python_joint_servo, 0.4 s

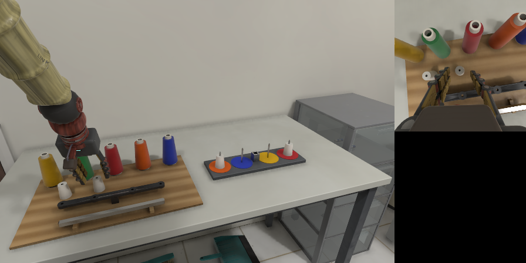R joints 7 -13 41 113 2 17 -2, 519 -59 81, 38 -4 -92, -12 -99 -1, 56. Torso joints 102. Camera -155 -194 506, 87 -25 -43, -29 -96 -2
arm.servo_j([0.126, -0.234, 0.717, 1.964, 0.031, 0.302, -0.030])
arm.gripper.move(0.056)
torso.move(0.102)

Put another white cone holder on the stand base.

arm.servo_j([0.127, -0.165, 0.757, 1.924, 0.043, 0.231, -0.043])
